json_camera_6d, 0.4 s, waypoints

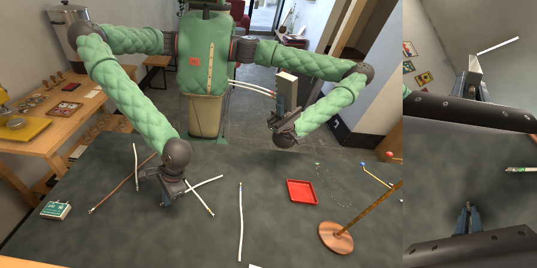R -118 224 642, -24 81 53, -53 -57 63, 7. L 255 -115 584, -31 -62 -72, 81 -57 14, 22. Camera 1407, 3 -76 -65
{"right": {"position": [-0.118, 0.224, 0.642], "rotation": [-0.812, 0.135, -0.567, -0.533, -0.567, 0.628], "gripper": 0.007}, "left": {"position": [0.255, -0.115, 0.584], "rotation": [0.502, 0.536, -0.679, 0.807, -0.573, 0.144], "gripper": 0.022}}

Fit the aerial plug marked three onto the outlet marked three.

{"right": {"position": [-0.117, 0.200, 0.620], "rotation": [-0.818, 0.136, -0.559, -0.526, -0.570, 0.631], "gripper": 0.000}, "left": {"position": [0.255, -0.116, 0.583], "rotation": [0.502, 0.536, -0.679, 0.807, -0.573, 0.144], "gripper": 0.000}}
